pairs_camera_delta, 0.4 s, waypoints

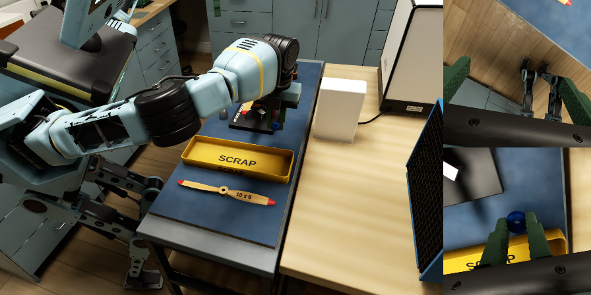R 149 -65 799, 9 74 67, 93 17 -32, 22. L -14 -476 985, 9 74 67, 2 67 -74, 110. Base. Camera 577, -9 -74 -67

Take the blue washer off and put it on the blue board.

R: position x=+6 y=+40 z=+30 rotation rx=-0.1 ry=+0.0 rz=+0.0 grip=-22 | L: position x=+0 y=+0 z=+0
